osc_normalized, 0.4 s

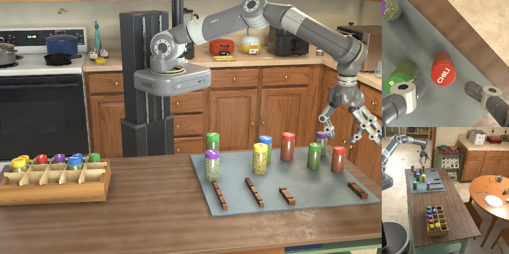R 777 157 143, 4 0 -100, 99 13 4, 49, tips 0 -37 176, 30 124 157, 0 35 178, -30 125 157. Base. Camera 1414 -1100 660, -69 63 -35, 67 74 0

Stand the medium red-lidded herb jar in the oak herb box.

[0.004, 0.005, -0.042, 0.000, 0.000, 0.000, 0.35, 0.000, 0.000, 0.000, 0.000, 0.000, 0.000, 0.000, 0.000, 0.000, 0.000, 0.000, 0.000, 0.000, 0.000, 0.000]
